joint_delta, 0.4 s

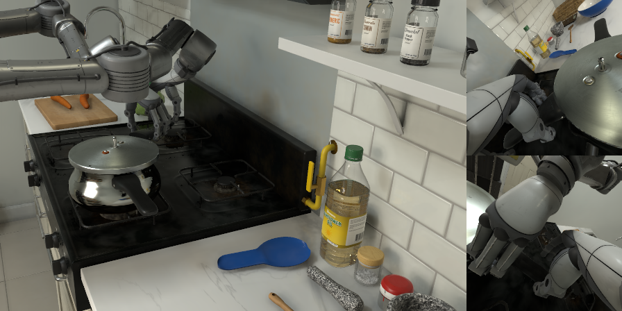R joints 86 27 -65 63 121 -86 -77, 675 18 1103, 3 3 -100, -64 77 0, 57, tips 13 15 134, 25 88 136, 6 88 135, -11 88 131. L joints 87 43 -88 118 54 -52 56, 598 -46 1086, 4 3 -100, -64 77 0, 58, tips 12 -13 134, 25 -87 135, 7 -88 135, -11 -88 132. Torso joints 810. Base. Camera 189 -1245 1561, 46 80 -39, 87 -48 4

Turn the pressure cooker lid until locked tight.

R480494496502485514491493t500505500i499496499m500497499r500497500 L493494497495490502502494t500496500i500503500m500502500r500502500 T507 B500500500
